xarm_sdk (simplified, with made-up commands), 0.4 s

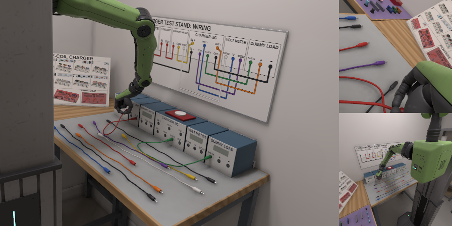R 230 -586 69, -1 -8 -100, 94 33 -4, 0, tips 18 36 106, 20 51 109, 6 45 64, -10 43 56. Base. Camera -907 161 536, 70 -64 -31, -65 -76 11
arm.set_servo_cartesian([229.8, -586.2, 68.5, -177.7, 4.0, 109.4])
arm.set_gripper_position(0)
arm.move_thumb(17.5, 35.9, 106.2)
arm.move_index(19.8, 50.5, 108.8)
arm.move_middle(6.4, 44.8, 63.7)
arm.move_ring(-10.1, 42.8, 56.3)
base.move(0.0, 0.0, 0.0)

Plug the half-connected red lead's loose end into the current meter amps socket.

arm.set_servo_cartesian([231.4, -531.7, 44.6, -179.4, 10.7, 119.5])
arm.move_thumb(18.4, 40.8, 104.1)
arm.move_index(20.8, 44.5, 104.8)
arm.move_middle(6.4, 44.8, 64.7)
arm.move_ring(-10.1, 42.8, 57.3)
